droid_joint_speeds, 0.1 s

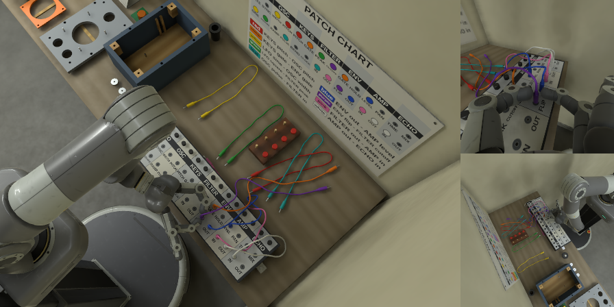R joints 19 64 19 139 106 -116 143, 379 -235 83, 21 -92 -33, -98 -22 -1, 12, tips 0 -19 158, 30 123 158, 0 16 160, -30 121 160. Torso joints 877. Base. Camera 311 -425 1184, 23 22 -95, 66 -75 -2

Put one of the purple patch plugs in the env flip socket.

[0.00, 0.00, 0.00, 0.00, 0.00, 0.00, 0.00, 0.92, 0.000, 0.000, 0.000, 0.000, 0.008, -0.014, 0.000, 0.000, 0.000, 0.000, 0.000, 0.000, 0.000, 0.000, 0.000, 0.00]
